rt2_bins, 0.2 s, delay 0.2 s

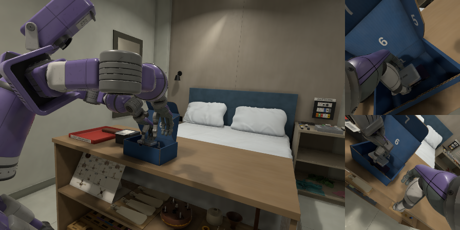R 452 -295 981, -8 -3 -100, 94 34 -8, 68, tips 15 5 125, 21 88 125, 4 88 125, -12 89 122. L 540 -109 889, -3 0 -100, -98 -18 3, 50, tips 16 -12 124, 21 -77 125, 4 -77 125, -12 -77 122. Base. Camera -109 -898 1192, 72 68 -15, 69 -72 6

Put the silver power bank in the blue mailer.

0 128 128 128 128 128 128 74 128 128 128 128 128 128 128 128 128 128 128 128 130 127 112 128 127 128 161 128 128 128 128 128 128 128 128 128 128 128 128 128 128 128
